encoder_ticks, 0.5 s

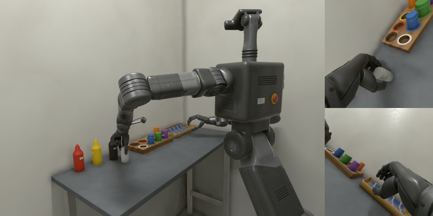R joints 21 42 -48 98 0 7 42, 492 -84 93, 55 54 -64, 45 45 77, 31, tips 15 24 124, 21 70 125, 4 70 125, -12 71 122, -28 73 109. L joints 55 88 -84 103 65 -27 25, 398 466 66, -1 0 -100, -100 9 1, 50, tips 15 -14 125, 24 -79 126, 6 -79 126, -10 -40 66, -22 -39 59. Torso joints 392. Base. Camera -572 827 448, 84 -53 -16, -54 -84 -3
2282,2523,1503,3163,2053,2123,2524,31,15,24,124,21,70,125,4,70,125,-12,71,122,-28,73,109,2669,3049,1097,3225,2788,1737,2327,50,15,-14,125,24,-79,126,6,-79,126,-10,-40,66,-22,-39,59,392,0,0,2048

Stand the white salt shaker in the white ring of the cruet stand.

2282,2523,1503,3163,2053,2123,2524,31,15,23,124,21,70,125,4,71,125,-12,71,122,-28,73,109,2669,3050,1097,3225,2788,1737,2327,21,15,-23,125,24,-67,126,6,-69,126,-10,-40,66,-21,-39,60,392,0,0,2048
